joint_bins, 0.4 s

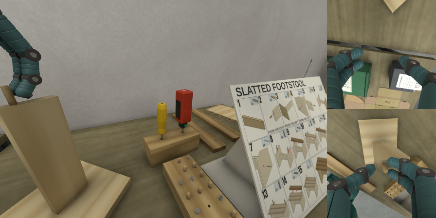R joints 111 -2 -64 68 85 -99 111, 352 219 1034, 12 -2 -99, 94 -32 12, 19, tips 0 -19 145, 12 18 146, -12 17 147. L joints 133 121 -121 127 -82 85 -124, 305 436 1021, 7 0 -100, -89 -46 -7, 61, tips 0 40 145, 12 -39 147, -12 -39 147. Torso joints 478. Base. Head 0 22. Camera 201 0 1069, 93 0 -38, 0 -100 0

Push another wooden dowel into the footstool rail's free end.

134 129 136 120 133 122 122 40 128 128 128 128 128 128 128 128 128 128 128 128 128 128 128 128 125 128 128 128 128 128 128 128 128 128 128 128 128 128 128 128
